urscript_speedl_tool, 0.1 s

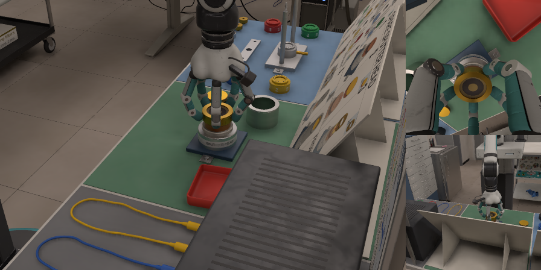R 24 585 931, 0 100 0, -93 0 36, 60, tips 0 -38 147, 36 -11 147, 22 30 146, -22 31 146, -36 -12 146. Base. Camera 664, -1 57 82, 100 1 0

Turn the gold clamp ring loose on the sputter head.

speedl(in_tool([-0.003, 0.000, 0.000, 0.00, 0.01, 0.56]), a=5)
rq_move(155)
set_thumb([0.000, -0.026, -0.002])
set_index([0.027, -0.008, 0.003])
set_middle([0.011, 0.014, 0.000])
set_ring([-0.021, 0.022, 0.003])
set_little([-0.020, -0.010, 0.002])
set_base([0.000, 0.000, 0.00])
